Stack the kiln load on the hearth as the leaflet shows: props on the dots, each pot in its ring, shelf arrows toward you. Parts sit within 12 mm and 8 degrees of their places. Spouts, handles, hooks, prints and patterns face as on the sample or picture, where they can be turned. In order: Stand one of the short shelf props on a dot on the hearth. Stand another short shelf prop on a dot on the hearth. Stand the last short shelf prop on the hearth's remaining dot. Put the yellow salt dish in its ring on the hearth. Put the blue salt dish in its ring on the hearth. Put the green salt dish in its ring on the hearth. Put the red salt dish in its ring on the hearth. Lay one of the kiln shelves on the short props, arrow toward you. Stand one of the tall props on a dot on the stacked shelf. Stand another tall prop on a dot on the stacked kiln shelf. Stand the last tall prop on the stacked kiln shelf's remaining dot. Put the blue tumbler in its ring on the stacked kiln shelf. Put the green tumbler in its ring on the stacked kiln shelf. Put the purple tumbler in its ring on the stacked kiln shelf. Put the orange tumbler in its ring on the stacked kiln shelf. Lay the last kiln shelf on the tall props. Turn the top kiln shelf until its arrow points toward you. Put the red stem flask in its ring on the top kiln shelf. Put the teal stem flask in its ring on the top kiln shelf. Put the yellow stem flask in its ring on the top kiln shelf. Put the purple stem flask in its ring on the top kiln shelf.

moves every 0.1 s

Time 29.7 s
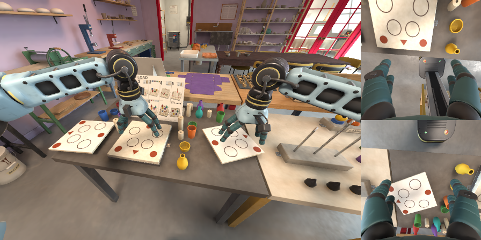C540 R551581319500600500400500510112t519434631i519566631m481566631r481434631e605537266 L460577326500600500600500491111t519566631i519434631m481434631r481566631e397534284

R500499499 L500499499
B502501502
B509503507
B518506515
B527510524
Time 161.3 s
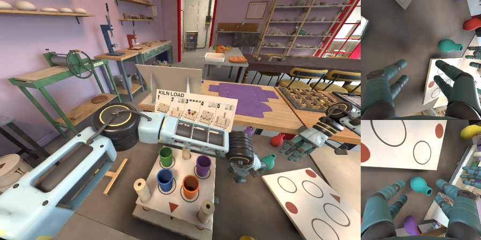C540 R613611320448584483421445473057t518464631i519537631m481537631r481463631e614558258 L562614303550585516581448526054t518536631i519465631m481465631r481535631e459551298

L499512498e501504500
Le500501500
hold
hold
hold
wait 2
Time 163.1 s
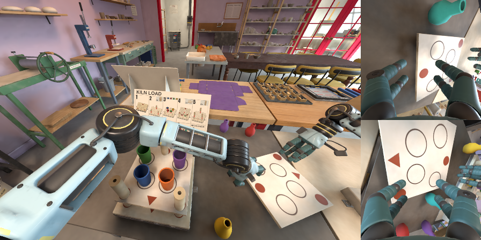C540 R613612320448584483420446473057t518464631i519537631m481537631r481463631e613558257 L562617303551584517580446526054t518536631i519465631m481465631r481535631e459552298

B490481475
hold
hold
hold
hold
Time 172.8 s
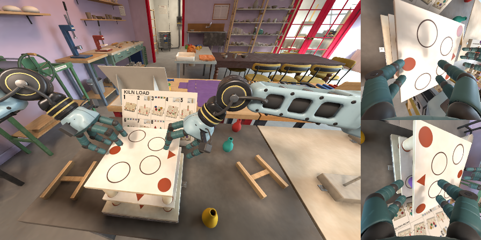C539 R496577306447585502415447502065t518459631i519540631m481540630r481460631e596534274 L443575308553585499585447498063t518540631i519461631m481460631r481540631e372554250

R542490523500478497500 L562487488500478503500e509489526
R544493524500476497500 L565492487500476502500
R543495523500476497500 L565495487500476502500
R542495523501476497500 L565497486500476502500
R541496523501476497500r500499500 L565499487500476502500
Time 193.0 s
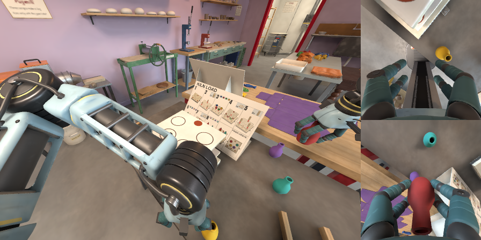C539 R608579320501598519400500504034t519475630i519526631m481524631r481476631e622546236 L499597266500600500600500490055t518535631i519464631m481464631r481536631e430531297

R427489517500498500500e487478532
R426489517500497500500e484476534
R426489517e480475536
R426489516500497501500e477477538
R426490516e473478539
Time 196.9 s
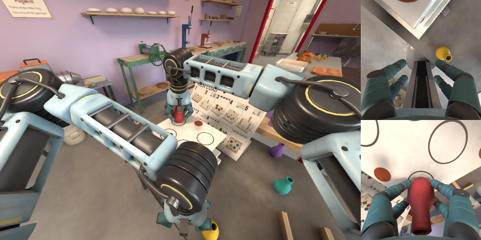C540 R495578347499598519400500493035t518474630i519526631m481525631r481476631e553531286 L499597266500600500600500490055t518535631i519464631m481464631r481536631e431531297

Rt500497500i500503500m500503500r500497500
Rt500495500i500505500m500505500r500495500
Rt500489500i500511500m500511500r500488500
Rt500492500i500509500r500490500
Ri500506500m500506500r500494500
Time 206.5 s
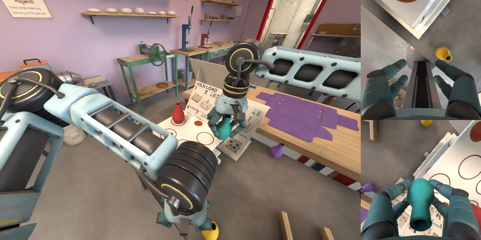C540 R530571319501600499401501510031t519476630i519524631m481523631r481476631e592525271 L499597266500600500600500490055t518535631i519464631m481464631r481536631e431531297

R452500512
R468505508
R484506503
hold
R498502500t499511497i501481493m501481493r501520493
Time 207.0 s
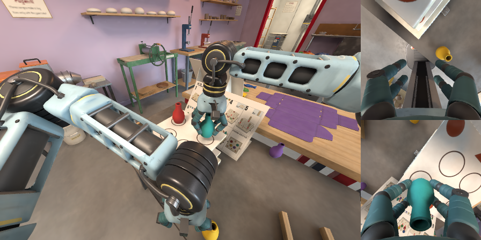C540 R520572322500600500401500510031t519476630i519524631m481523631r481476631e581524277 L499597266500600500600500490055t518535631i519464631m481464631r481536631e431531297

hold
hold
hold
R500507499
R500514498
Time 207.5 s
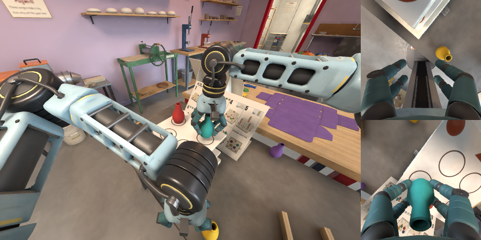C540 R520573322500600500401500510031t519476630i519524631m481523631r481476631e581524277 L499597266500600500600500490055t518535631i519464631m481464631r481536631e431531297

R500517498i501481493m501481493r501520492
R500515498t499508498i501485495m501486495r501516495
R500509499t500503500i500495499m500495499r500505499
Rt500499500i500501500m500501500r500499500
Rt500497500i500503500m500503500r500497500
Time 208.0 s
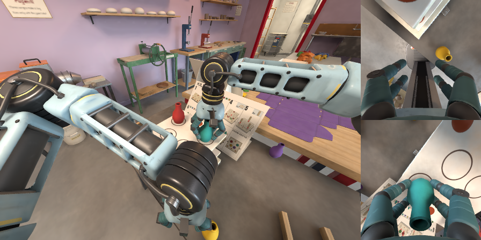C540 R520578322500600500401500510035t519474631i519525631m481525631r481475631e582526278 L499597266500600500600500490055t518535631i519464631m481464631r481536631e431531297

Rt500495500i500505500m500505500r500495500
Rt500489500i500511500m500512500r500488500
Rt499489500i500511500r500489500
Rt499494500i500507500m500507500r500493500
Rm500502500r500498500
hold
R500498499 L501500499
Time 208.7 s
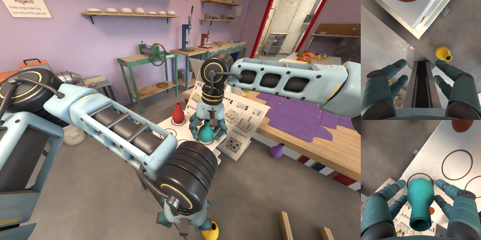C540 R520579322500600500401500510057t518463631i519536631m481536631r481464631e582526278 L499597266500600500600500490055t518535631i519464631m481464631r481536631e431531297

R500489499 L507504498
R500478499 L515509498
R501463499 L527517496
R504452499501501500500 L537523496
R511449500501502500500 L543527495
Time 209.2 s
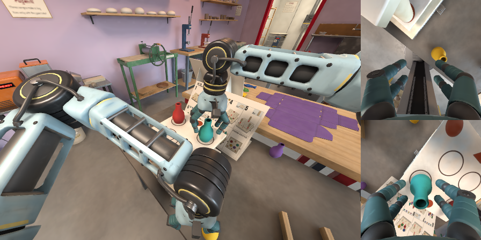C540 R520569322500600500401500511057t518463631i519536631m481536631r481464631e581523276 L506601265499600499600501490055t518535631i519464631m481464631r481536631e440532298

R520453502502503500500 L544527495
R531464504502504500500 L538523495
R541474506502504500500 L529518496
R551486508502504499500 L517511497
R559495510502504499500
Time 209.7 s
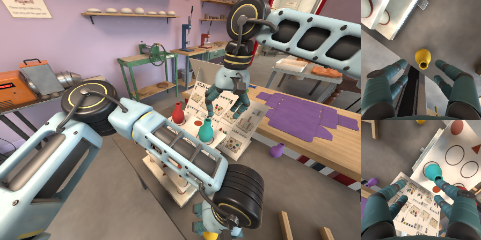C540 R533555324500600503401499515057t518463631i519536631m481536631r481464631e586520272 L520610264499600499600501490055t518535631i519464631m481464631r481536631e455537297

R564505511503505499500
R567511511503505499500
R568516511503505499500
R568519511503505498500e530515482
R567520511503506498500
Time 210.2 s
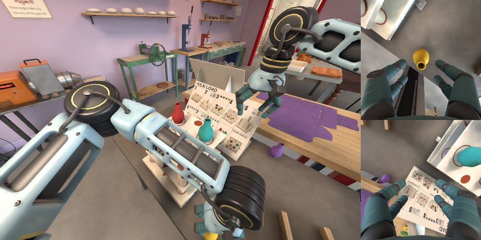C540 R559559329500600506402499522057t518463631i519536631m481536631r481464631e600526265 L521610264500600500600500490055t518535631i519464631m481464631r481536631e455537297

R566520511503506498500
R566520511503506498500
R567520511503506498500
R566522511503506498500
R565523511503506498500
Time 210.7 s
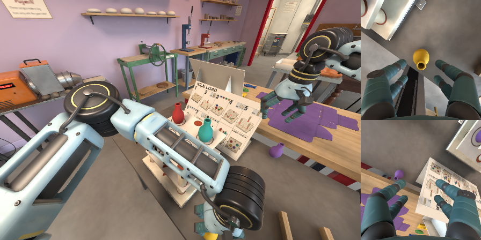C540 R586568334502599510404499529057t518463631i519536631m481536631r481464631e609533258 L521611264500600500600500490055t518535631i519464631m481464631r481536631e455537297

R563528510503505498500
R560532510504505498500
R555539509504505498500
R549544508504505498500
R542551507503505498500e506516497
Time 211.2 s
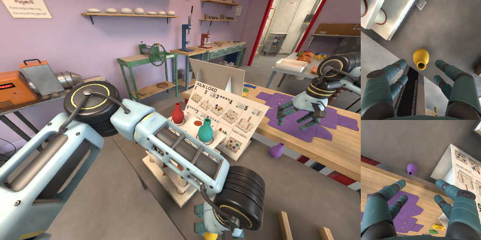C540 R610581338505599514407499536057t518463631i519536631m481536631r481464631e613540255 L521611264500600500600500490055t518535631i519464631m481464631r481536631e455537297

R534556506503505498500
R525560504503505498500
R517560503503504499500
R510553501502504499500
R505541500502503499500
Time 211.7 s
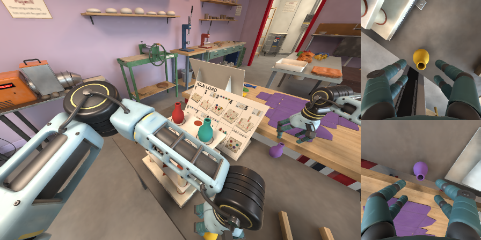C540 R621602340507598516409500542057t518463631i519536631m481536631r481464631e615547254 L521610264500600500600500490055t518535631i519464631m481464631r481536631e455537297

R501525500
R499512499
hold
hold
hold
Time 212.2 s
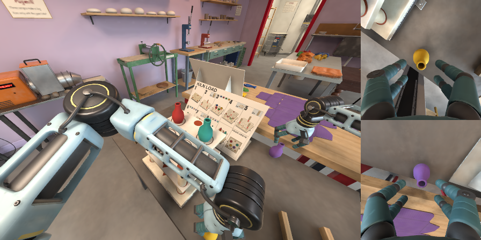C540 R622611340508598517410500544057t518463631i519536631m481536631r481464631e615549254 L521610264500600500600500490055t518535631i519464631m481464631r481536631e455537297

L499511499
L499523499
L499535499
L499541499
L499541499
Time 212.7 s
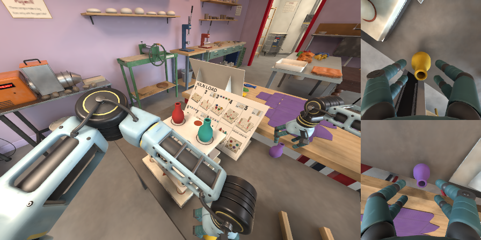C540 R622611340508598517410500544057t518463631i519536631m481536631r481464631e615549254 L521621264499600500600501490055t518535631i519464631m481464631r481536631e457541298

L499538499501500499500t500496500i500504500m500504500r500496500
L499530499i500506499m500506499r500494499
L499522499i500504500m500504500r500496500
Lt500495500i500508499m500507499r500493499
L499505499t500499500i500500501m500500501r500500501
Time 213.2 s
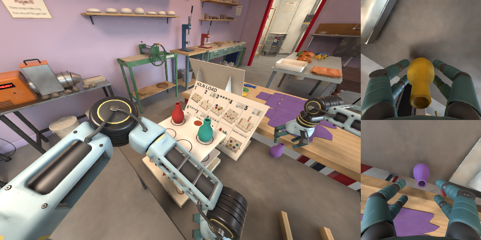C540 R622611340508598517410500544057t518463631i519536631m481536631r481464631e615549254 L521632264500600500600500490043t518530631i519471631m481471631r481529630e460546298

Li500499500
Lt500495500i500504500m500504500r500496500
Lt500496500i500505500m500505500r500495500
Lt500496500m500505500r500495500
Lt500501500i500499500m500505500r500501500
Lt500498500i500505499m500504499r500496499
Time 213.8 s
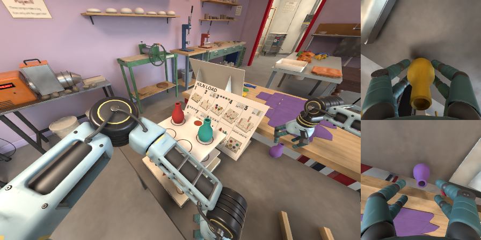C540 R622611340508598517410500544057t518463631i519536631m481536631r481464631e615549254 L521632264500600500600500490039t518527631i519472631m481475631r481528631e460546298

Lt500492499i500514497m500511497r500487497
Lt500487496i500520494m500517494r500480494
Lt500490497i500516495m500512496r500485496
L499498500
L499490500t500492498
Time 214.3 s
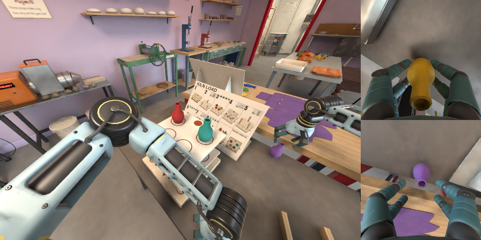C540 R622611340508598517410500544057t518463631i519536631m481536631r481464631e615549254 L521632264500600500600500490035t519525630i519474631m481477630r481525630e460546298

L498478500
L498460500
L498445501
L497435503t500490498i500518495m500514496r500485496
L495430505t500489497i500520494m500516495r500482495
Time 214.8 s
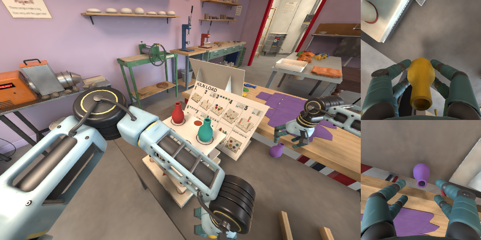C540 R622611340508598517410500544057t518463631i519536631m481536631r481464631e615549254 L520616264500600500600500490035t519525630i519474631m481478630r481525630e455539298

L493429508t499488496i500522493m500518494r500481494
L491429512m500517494
L489430517
L486433522
L483439528
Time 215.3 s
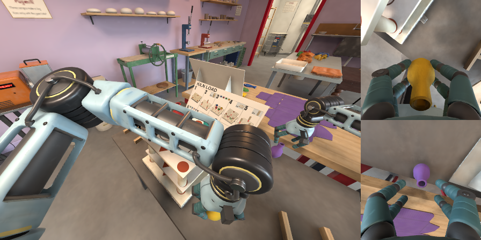C540 R622611340508598517410500544057t518463631i519536631m481536631r481464631e615549254 L517589270501600501600499490034t519524630i519474631m481478630r481524630e445530296

L479446533
L475455540e469492497
L472464546e468495497
L469474551
L466484555
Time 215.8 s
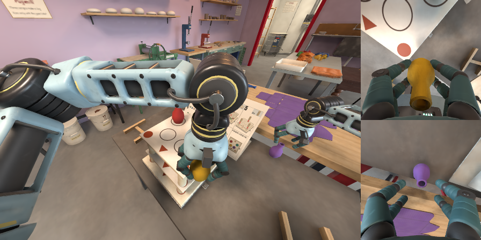C540 R622611340508598517410500544057t518463631i519536631m481536631r481464631e616549254 L509572284501600500600499490034t519524630i519474631m481478630r481524630e432527295

L464491559500500501500
L463496562
L463499563
L463501562
L464503559
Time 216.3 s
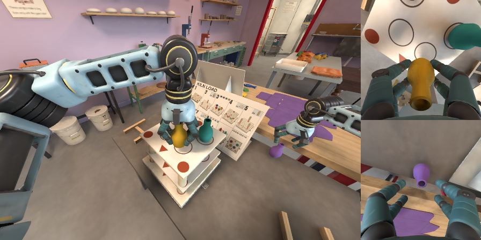C540 R622611340508598517410500544057t518463631i519536631m481536631r481464631e616549254 L494569310500600500600500490034t519524630i519474631m481478630r481524630e421531295

L466505554
L474509541
L482512528
L490510515
hold
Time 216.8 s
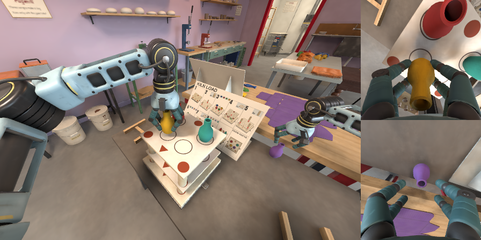C540 R622611340508598517410500544057t518463631i519536631m481536631r481464631e616549254 L485572326500600500600500490034t519524630i519474631m481478630r481524630e418535295

hold
hold
hold
hold
R497510499
R496522498
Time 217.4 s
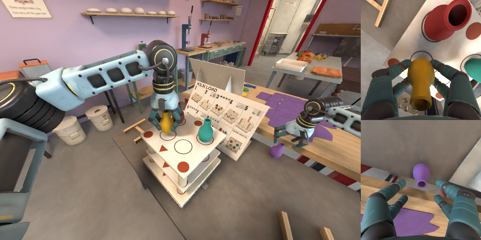C540 R622612340508598517410500544057t518463631i519536631m481536631r481464631e616549254 L485573327500600500600500490034t519524630i519474631m481478630r481524630e417536295

R496534498
R497540498 L499501499
R498541498 L499507498
R498538498t500505500i500495500m500496500r500504500 L499514498
R499529499t500504500i500494500m500494500r500506500 L499516498
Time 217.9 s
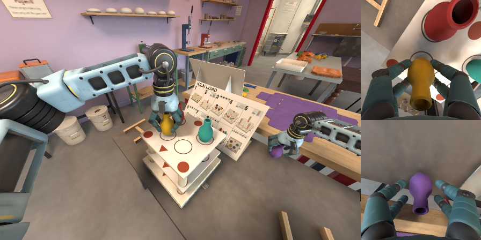C540 R621626340508598517410500544055t518464631i519536631m481536631r481464631e615554256 L485575327500600500600500490034t519524630i519474631m481478630r481524630e417536296

R499521499t500504500i500496500m500496500r500504500 L499515499
R499511499t500505500i500493499m500492499r500508499 L498509499i501521493m501517495r501481494
R499505499t500500501i500499500m500499500r500501500 Li501521493m501517495r501481494
Rt500500501i500501500m500501500r500499500 Li501522493m501517495r501482494
Rt500505500i500496500m500496500r500504500 Lt500491498i501516495m501513496r501486496
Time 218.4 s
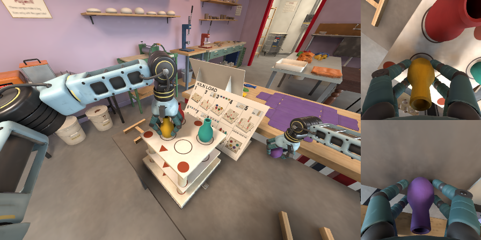C540 R621632340508598517410500544046t518468632i519530631m481530631r481470631e615556257 L485578327500600500600500490034t519524630i519474631m481478631r481524630e416538296

Rr500504500 L499500499t500497500i500506499m500504499r500495499
Rt500506499m500496500 Lt500501500i500499500m500499500r500501500
Rt500499500i500499501m500501501r500504501 Lt500503500i500497500m500497500r500503500
Rt500501500i500499500m500499500r500501500 Lt500505500i500495500m500495500r500505500
Rt500507498i500491498m500490498r500508498 Lt499511500i500490500m500487500r500511500
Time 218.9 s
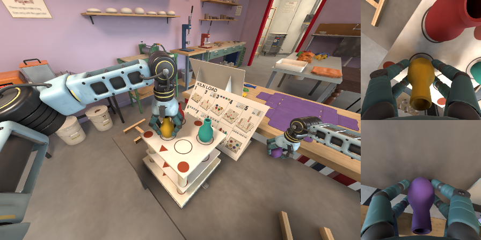C540 R621632340508598517410500544039t518472631i519527631m481528631r481475631e615556257 L485579327500600500600500490043t519529630i519470631m481474631r481528631e416538296

Rt500513497i500483495m500481495r500516495 Lt499510500i500490500m500488500r500511500
Rt500515496i500478493m500478493r500520493 Lt500505500i500495500m500492500r500507500
Rr500518494 Li500499500r500502500
Rt500509498i500487497m500487497r500511497
R499497499 L499498499
R499488499500499500500 L499489499
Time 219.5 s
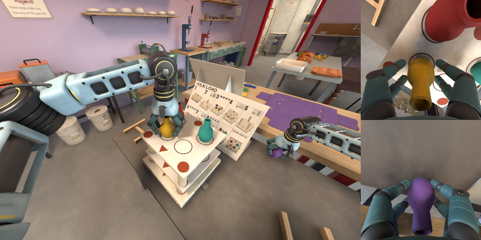C540 R621632340508598517410500544034t519475631i519525631m481525631r481477630e615556257 L485578327500600500600500490056t519536630i519463631m481464631r481536631e416538296

R499476499500498500500i500487496m500487496 L499477499
R498459499500496500500e502485495 L497461499e506480495
R497444498500494500500 L494449500e508469491
R494434497500493500500i500486496m500486496r500513496 L485447502e503466487
R492428497500492500500t499511497i500484495m500484495r500515495 L475452505e496468483
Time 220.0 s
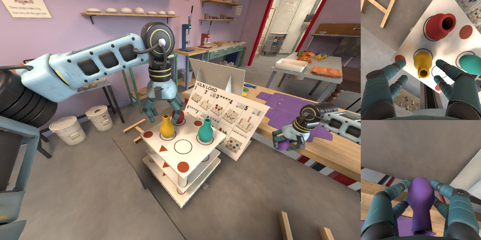C540 R620614340507598518407500537034t519475631i519525631m481525631r481477630e616550254 L482562328500600500600500490056t519536630i519463631m481464631r481536631e418530293

R489427496500491500500t499512497i500482494m500482494r500517494 L462466509e485475481
R485427496500491500500t499513496i500481493m500481493r500518493 L452480513e477485482
R480429495500491500500r500518494 L443497516e470498485
R476431494500491500500 L437509518500500500500e465509487
R471435493499491500500 L434520518
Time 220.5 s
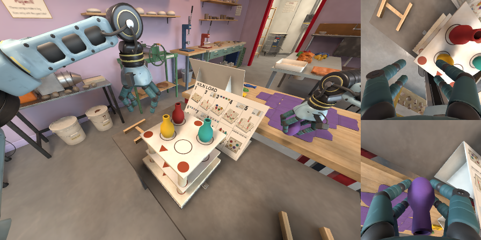C540 R614586338505598519403499526033t519475630i519524630m481524630r481477630e616542251 L463558334500600500600500490056t519536630i519463631m481464631r481536631e408525287

R466439492499490499500 L433528518
R460445490499490500500 L435535517
R454450489500490500500 L439540516
R450458487500491500500 L448546513
R446466486500491500500 L457549511
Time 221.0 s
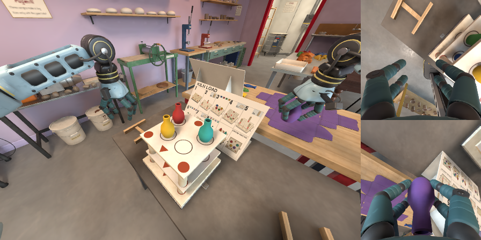C540 R598566334503598519401500513033t519475630i519524630m481524630r481477630e614535252 L439573341500600500600500490056t519536630i519463631m481464631r481536631e395534282

R440473485500491500500 L471546507
R435478484499490500500 L483538503500500500500
R432480484499490500500e485483510 L492525500
R431482483499490501500e483482512 Le499502499
R430482482500490501500e481481513
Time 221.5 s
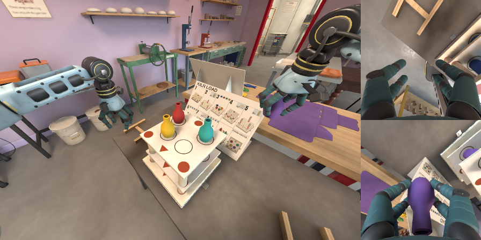C540 R572557329501598519400501500033t519475630i519524630m481524630r481477630e609529255 L433585342500600500600500490056t519536630i519463631m481464631r481536631e390540280

R430482482500489501500e479481515
R430483482500489501500
R429483482499489501500
R429483483499490501500
R429483482499490501500
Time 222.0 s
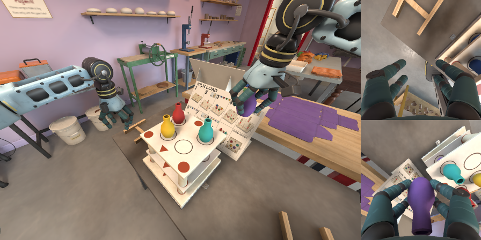C540 R545550322498598519401501486033t519475630i519524630m481524630r481477630e600522261 L433585342500600500600500490056t519536630i519463631m481464631r481536631e390540279

R429484482500490501500
R430486482500490501500
R432492483500490501500
R435498484500491501500t499512497i501481494m501481493r501517494
R441508485500492501500e464492513
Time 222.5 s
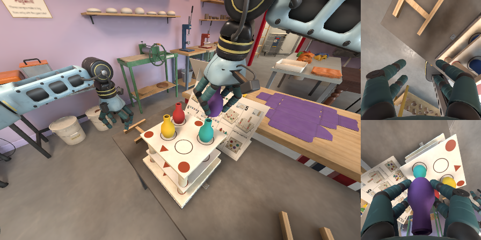C540 R518546316496598519404501473033t519475630i519524630m481524630r481477630e585515269 L433585342500600500600500490056t519536630i519463631m481464631r481536631e390540279

R447517486500492501500e469496512
R456529488500493501500 L501499499
R464539490500493501500
R473550493500493501500
R482555494500493501500i501481494m501481493r501517494
